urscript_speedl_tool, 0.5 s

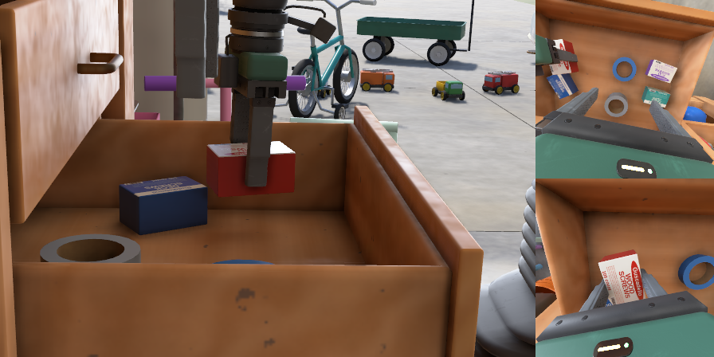R -17 272 1049, -4 100 -1, 29 1 -96, 61. L -62 127 836, 0 100 0, -4 0 -100, 110. Camera 357, 1 26 97, 100 -3 0

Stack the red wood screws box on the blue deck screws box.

speedl(in_tool([-0.155, -0.100, 0.002, -0.03, -0.01, -0.45]), a=5) # right
rq_move(126) # right
speedl(in_tool([0.000, -0.001, 0.000, 0.00, 0.00, 0.00]), a=5) # left
rq_move(0) # left
